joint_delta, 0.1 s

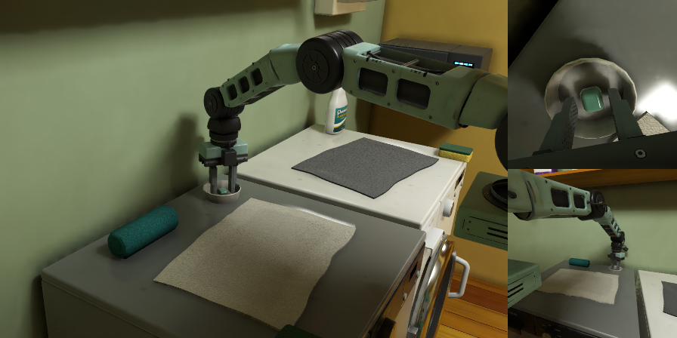R joints 12 78 -7 44 8 59 15, 886 -299 874, -1 0 -100, -55 -84 0, 37. Torso joints 778. Camera 234 676 1400, 47 -80 -37, -85 -52 5

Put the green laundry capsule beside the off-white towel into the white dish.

R500499500501500499500508
